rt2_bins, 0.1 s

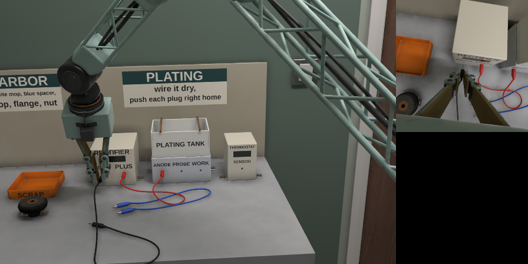R 910 293 63, 28 -16 -94, -50 -87 0, 10. Base. Camera -244 693 584, 80 -51 -32, -55 -84 -2

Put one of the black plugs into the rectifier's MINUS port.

0 128 128 128 128 128 128 254 128 128 128
